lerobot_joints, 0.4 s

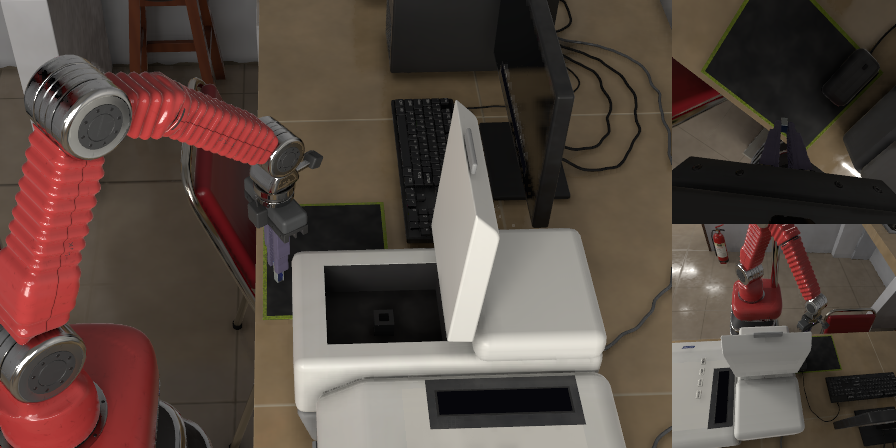R joints -39 17 118 1 45 8, 379 298 54, 0 1 -100, 52 -85 -1, 11. Camera 422 -1017 1523, 3 69 -72, 100 -4 0
{"j1.pos": -39.5, "j2.pos": 16.9, "j3.pos": 118.2, "j4.pos": 0.5, "j5.pos": 44.8, "j6.pos": 7.7, "grip.pos": 9}

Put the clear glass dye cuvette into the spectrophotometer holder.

{"j1.pos": -38.8, "j2.pos": 11.5, "j3.pos": 115.2, "j4.pos": 0.5, "j5.pos": 53.1, "j6.pos": 8.6, "grip.pos": 5}
